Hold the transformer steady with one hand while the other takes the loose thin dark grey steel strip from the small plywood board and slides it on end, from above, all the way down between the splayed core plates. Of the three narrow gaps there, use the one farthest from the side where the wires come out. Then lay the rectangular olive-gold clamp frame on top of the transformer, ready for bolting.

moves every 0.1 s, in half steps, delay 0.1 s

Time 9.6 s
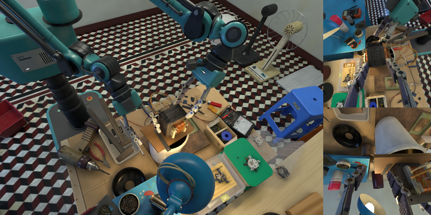C555 R495644320550572452583476550064e389536381 L525624337458585468444504583054e463546413

R508516483
R503512492
R500508496
R497506499
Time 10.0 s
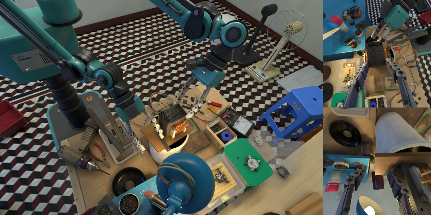C555 R497647317550572452583476550064e390540379 L525624337458585468444504583054e463546413

R488504508
R479502516
R471502524
R468502527
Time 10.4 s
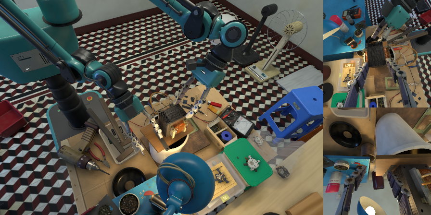C555 R496648318550572452583475549064e390540379 L525624337459585468444504583054e463546413

R469502529
R467502530
R467502530
R467502530
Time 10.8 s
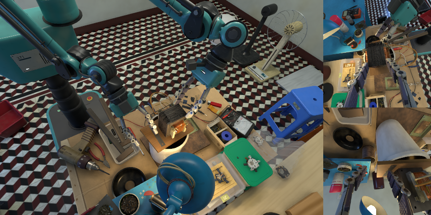C555 R491648322551571451583474549064e389537381 L525624337458585468444504583054e463546412

R468502527
R472502526
R477502521
R481502517
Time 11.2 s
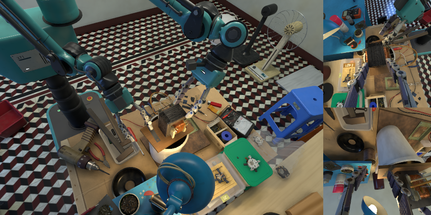C555 R487648326551571452583475549064e388534382 L525624337458585468444504583054e463546412

R487500510
R492496506
R495488502
R497478503500498504464
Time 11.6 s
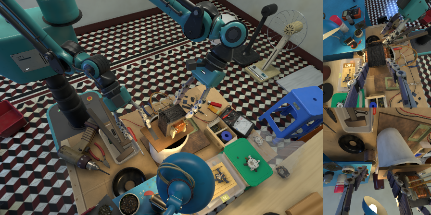C555 R486648328550572452583475549064e388533383 L525624337458585468444504583054e463546412

R500474515497498508500
R503474527495500513500
R508478538492500517500
R510480542491500519500
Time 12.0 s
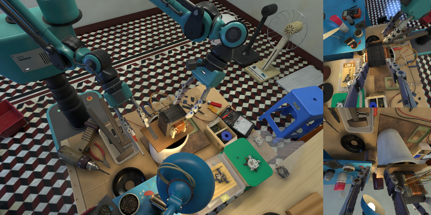C555 R486645330547573451584479550031e387530385 L525624337458585468444504583054e463546413

R511480543490500522500
R508482542490500522500
R507482541491500519500
R508484538492500517500
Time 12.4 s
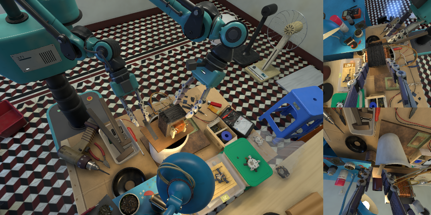C555 R488642336539576447586492551028e388530390 L525624337458585468444504583054e463546412

R504488529495500513500
R503490521
R500494511498500505500
hold
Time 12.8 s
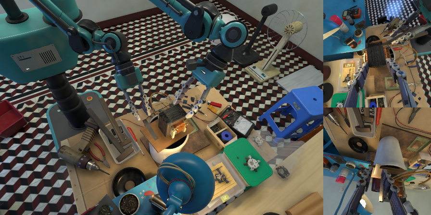C555 R489641341534577445586499551028e389530394 L525624337458585468444504583054e463546412

hold
hold
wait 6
R500506496
R502514490
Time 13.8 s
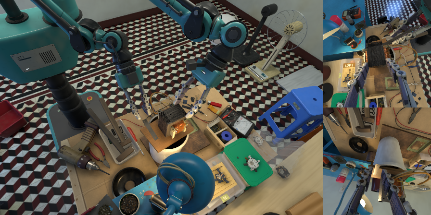C555 R489640341533577445586500551028e390530394 L525624337458585468444504583054e463546412

R505524487
R506526484500498500500
R505522487
R502516490
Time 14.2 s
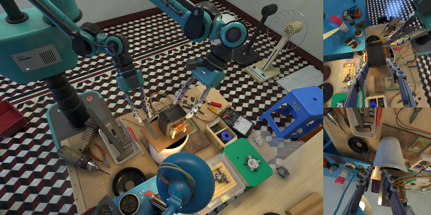C555 R490643340533577445586500551028e391533393 L525624337458585468444504583054e463546412

hold
R499502498
hold
R497498499500500500482
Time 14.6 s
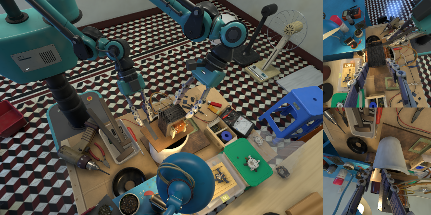C555 R491646338533577445585500552028e392535392 L525624337458585468444504583054e463546412

hold
hold
R498496501
hold
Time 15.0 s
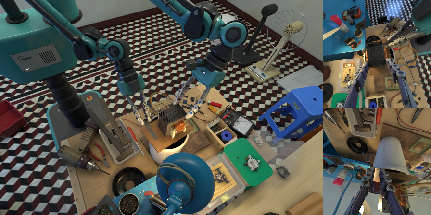C555 R491646338533577445585500552015e392535392 L525624337458585468444504583054e463546412

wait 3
R491450504
R485404505
R484362503
R488346497498498501500
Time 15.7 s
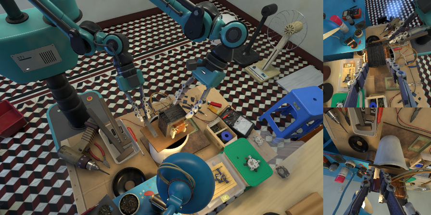C555 R490638339533577445585500552015e390531393 L525624337458585468444504583054e463546412

R493348490494490507500
R496360486488476516500
R499390487474452534500
R497422488461430550500
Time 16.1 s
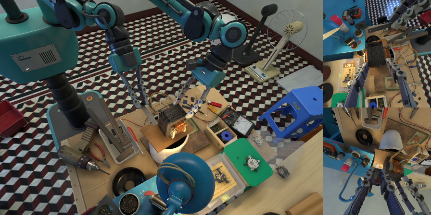C555 R489616338533577445582506557015e381518395 L525624337458585468444504583054e463546412

R498448490452414563500
R499460492448406569500
R499466492450404573500
R497468493448402574500
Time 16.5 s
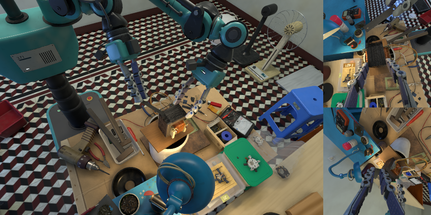C555 R489608336533574442542544580015e377514396 L525624337458585468444504583054e463546412

R499468492448402574500
R501468493448402574500
R511472491447404577500
R521476488448406578500
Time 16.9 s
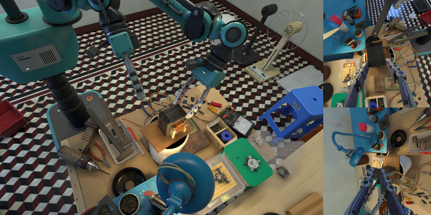C555 R489603335536571440478569569015e375512396 L525624337458585468444504583054e463546412

R532480488446408579500
R538482487444410580500
R540482486444410580500
R542482486444410580500
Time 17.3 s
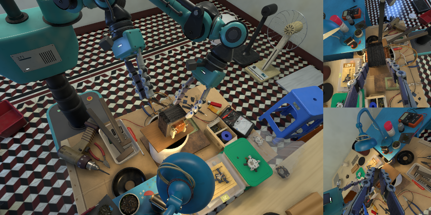C555 R493601333536569438430564531015e377514396 L525624337458585468444504583054e463546412

R542482486444410580500
R544484485445412577500
R545492482452424568500
R547502479463438554500
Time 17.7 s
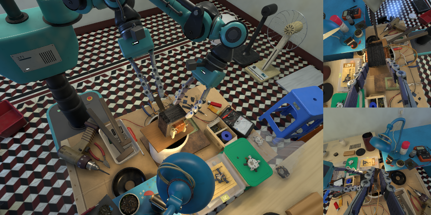C555 R501598331538566435408524470015e381518395 L525624337458585468444504583054e463546412

R542512477476460535500
R535514480
R522512486
R514508492
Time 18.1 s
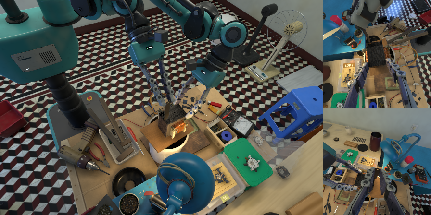C555 R508600327539565435414501449015e385524393 L525624337458585468444504583054e463546412

hold
hold
hold
hold
hold
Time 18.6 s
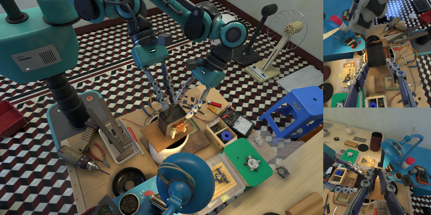C555 R509601327540564435414500448015e387526393 L525624337458585468444504583054e463546412

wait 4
R497498499
R497502497
R497504497
hold
R496502500
R496502500
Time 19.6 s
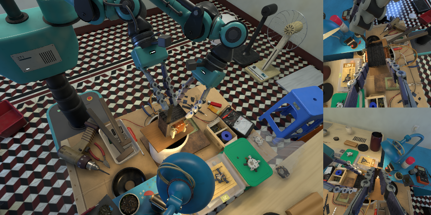C555 R509602326540564435414500448015e387526393 L525624337458585468444504583054e463546412

R496506500
R498508501
R498510501
R498510501
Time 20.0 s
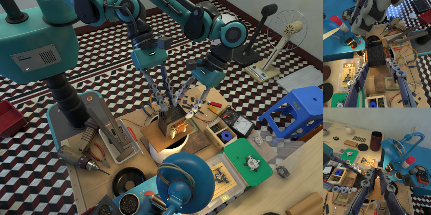C555 R509604326540564435414500448015e387527393 L525624337458585468444504583054e463546412

R498508501
hold
hold
hold
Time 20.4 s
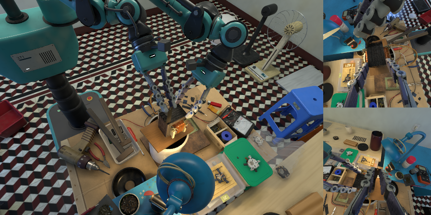C555 R509605326540564435414500448015e388528392 L525624337458585468444504583054e463546412

hold
R496508500
R496518502
R498528501
R498532501
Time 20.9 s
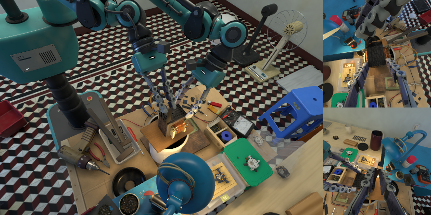C555 R509607326540564435414500448015e388528392 L525624337458585468444504583054e463546412

R498534501
R498534501
R498534501
R498534501
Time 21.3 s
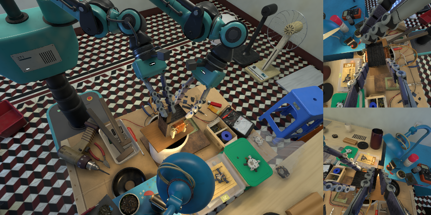C555 R509612326540564435414500448015e389531392 L525624337458585468444504583054e463546412

R498532501
R498528501
R498522501
R498516501500500500511
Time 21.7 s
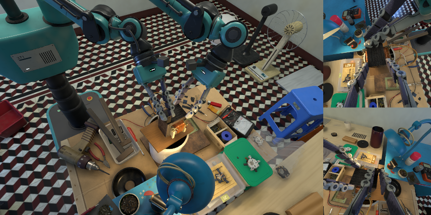C555 R509618326540564435414500448015e391534392 L525624337458585468444504583054e463546412

R498510501
hold
hold
R497494499
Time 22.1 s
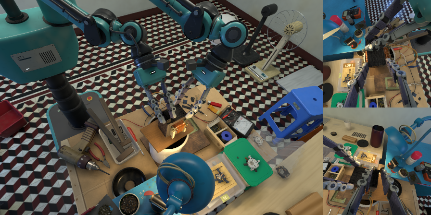C555 R509620326540564434414500448026e392535391 L525624337458585468444504583054e463546412

R498478496
R501462493
R502456490
R504460489
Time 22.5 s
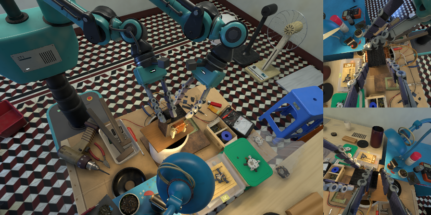C555 R510617326540564435414500448026e391534391 L525624337458585468444504583054e463546412

R502472490
hold
hold
hold
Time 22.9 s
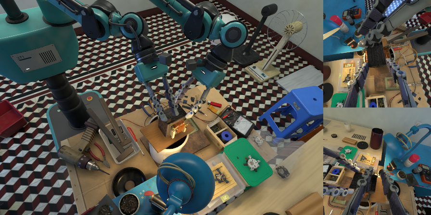C555 R510613324539565435414500448026e390533391 L525624337458585468444504583054e463546412

hold
R498496501499500498474
hold
hold
R498496501500500500500
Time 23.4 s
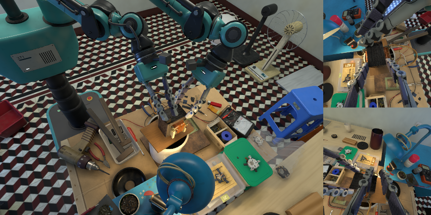C555 R510613324540564434414500448022e390533391 L525624337458585468444504583054e463546412

hold
R498502501
R498506501
R498510501
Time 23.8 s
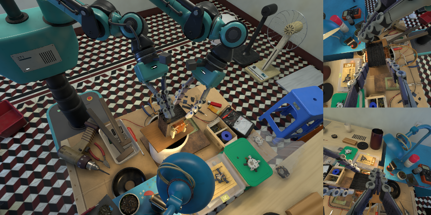C555 R511613324540564434414500448000e390533391 L525624337458585468444504583054e463546412

R498512501
R498512501
R498512501
R498512501
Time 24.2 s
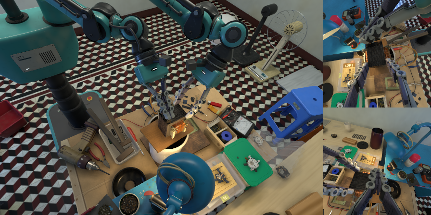C555 R511615324540564434414500448000e391534391 L525624337458585468444504583054e463546412

R496512500
R496512500
R497512499
R498514501
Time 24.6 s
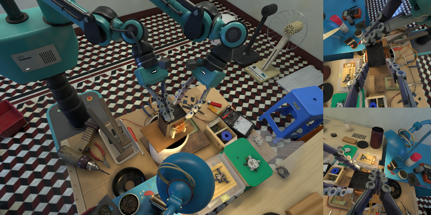C555 R511618324540564434414500448000e392535391 L525624337458585468444504583054e463546412

R498514501
R498514501
R498512501
R497512499
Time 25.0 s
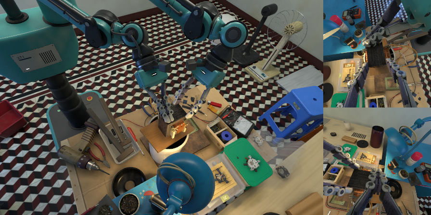C555 R511620324540564434414500448000e392537391 L525624337458585468444504583054e463546412

R497510499
R498496501 L498496501500500500500
hold
hold
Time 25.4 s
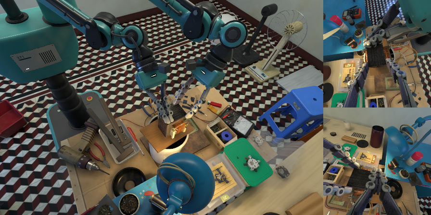C555 R511621325540564434414500448000e393537391 L525624337459585468444504583054e463546412

hold
hold
hold
R468468506 L496496502500500500522
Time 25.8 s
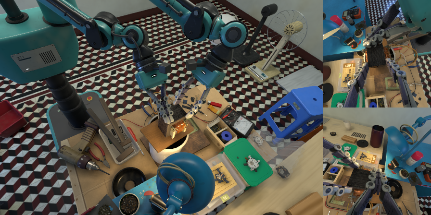C555 R511621324540564434414500448000e393537391 L525624337458585468444504583054e463546413

R437442515 L499490503500498500500
R404430526 L514462518504492498500
R384434535500500500526 L532432536508482499500
R376442540 L549436555516460497500
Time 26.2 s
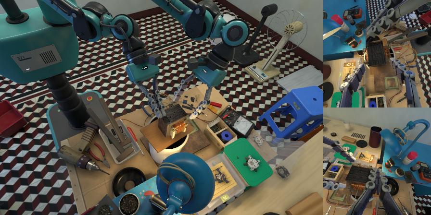C555 R502614327540564435415500448000e388528392 L526622338459585467442503582076e463545413

R373450544 L555462565524440496460
R373454544 L557490569530426493460
R370456543 L556504571534418493460
R370454543 L556508571536416493467
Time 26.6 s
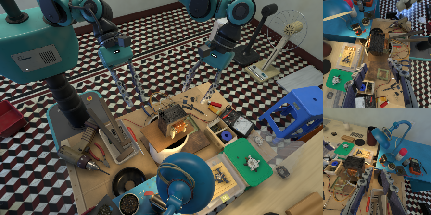C555 R483607333540564435415501448026e375512396 L535616347470590468421496561051e462538418

R370454543 L557510573536414493500
R370454543 L557510573536414493500
R370456543 L554512572536414493500
R370456543 L550526567536416493500
